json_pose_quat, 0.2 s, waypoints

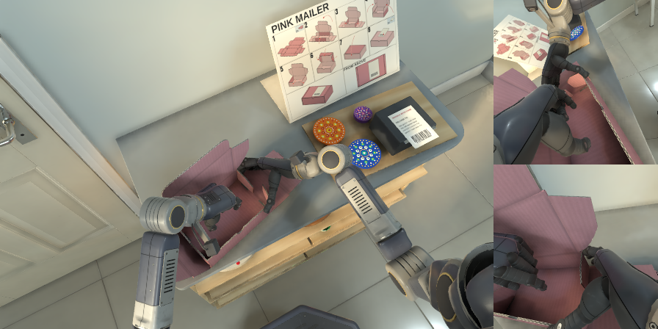R 510 -53 45, -20 79 -57, 98 16 -12, 96, tips 27 -26 115, 25 122 115, 3 131 115, -12 122 112, -28 117 92. L 474 37 65, 0 1 -100, -27 96 1, 39, tips 15 -10 124, 15 -84 126, 6 -43 74, -10 -41 66, -21 -39 60. Base. Camera 166 83 915, 43 -17 -89, -46 -88 -6
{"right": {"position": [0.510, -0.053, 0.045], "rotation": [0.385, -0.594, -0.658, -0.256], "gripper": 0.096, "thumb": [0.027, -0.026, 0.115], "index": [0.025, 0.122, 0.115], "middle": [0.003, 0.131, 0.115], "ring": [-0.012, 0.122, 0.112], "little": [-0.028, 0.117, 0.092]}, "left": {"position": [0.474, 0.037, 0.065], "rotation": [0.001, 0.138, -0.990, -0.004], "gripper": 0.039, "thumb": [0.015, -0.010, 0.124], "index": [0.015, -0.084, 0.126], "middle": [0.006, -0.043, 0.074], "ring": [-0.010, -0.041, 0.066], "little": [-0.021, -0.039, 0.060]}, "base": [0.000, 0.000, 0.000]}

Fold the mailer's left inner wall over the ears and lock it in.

{"right": {"position": [0.509, -0.052, 0.042], "rotation": [0.383, -0.592, -0.660, -0.257], "thumb": [0.021, -0.021, 0.117], "index": [0.025, 0.118, 0.117], "middle": [0.003, 0.132, 0.114], "little": [-0.028, 0.118, 0.092]}, "left": {"position": [0.472, 0.046, 0.115], "rotation": [0.001, 0.134, -0.991, -0.004], "gripper": 0.028, "thumb": [0.015, -0.017, 0.124], "index": [0.015, -0.078, 0.126], "middle": [0.006, -0.043, 0.073], "ring": [-0.010, -0.041, 0.065]}, "base": [0.001, 0.000, 0.000]}
